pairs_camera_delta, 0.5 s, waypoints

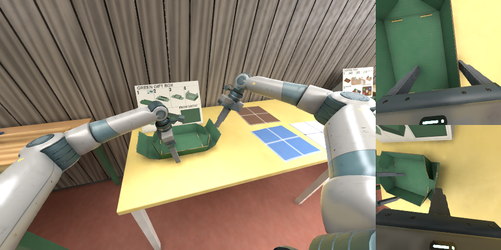R 168 -1 717, -39 80 45, 89 21 41, 0. L -66 139 669, 22 76 61, 24 57 -79, 120. Base. Head -17 35. Camera 516, 0 -82 -58

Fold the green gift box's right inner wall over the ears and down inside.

R: position x=-12 y=-4 z=-6 rotation rx=-0.6 ry=-0.5 rz=-0.2 grip=+1 | L: position x=+1 y=+10 z=+3 rotation rx=-2.6 ry=+0.4 rz=-0.3 grip=-1 | base forward=+0 left=+0 turn_left=+0.0
